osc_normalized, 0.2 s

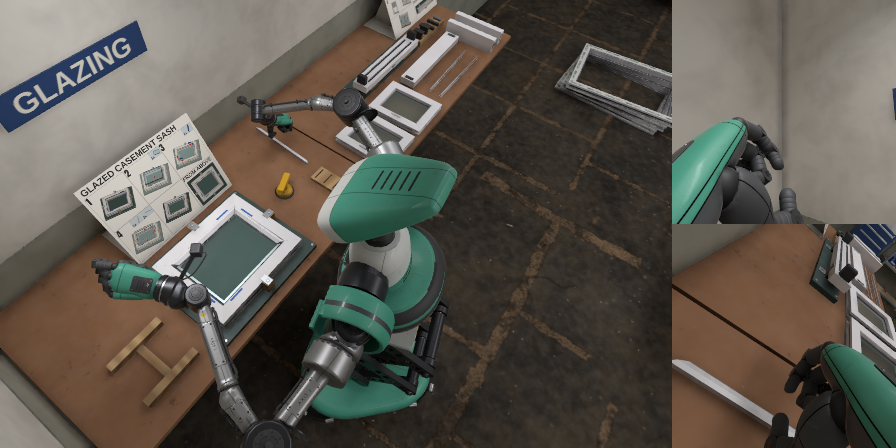R 570 -501 65, 2 -1 -100, -32 -95 0, 12, tips 17 28 106, 17 66 108, 6 43 74, -10 40 66, -22 39 60. L 604 293 392, 89 -24 -40, -46 -51 -73, 11, tips 17 -29 106, 18 -65 107, 6 -44 74, -10 -40 66, -21 -39 60. Base. Camera 21 559 1263, 14 -53 -84, -94 -34 5

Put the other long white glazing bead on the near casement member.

[0.009, 0.005, -0.122, 0.002, 0.010, -0.007, 0.76, 0.000, 0.000, 0.000, 0.000, 0.000, 0.000, 0.000, 0.000, 0.000, 0.000, 0.000, 0.000, 0.000, 0.000, 0.000, 0.000, 0.000, 0.000, 0.000, 0.000, 0.000, 0.78, 0.000, 0.000, 0.000, 0.000, 0.000, 0.000, 0.000, 0.000, 0.000, 0.000, 0.000, 0.000, 0.000, 0.000, 0.000, 0.000, 0.000, 0.000]
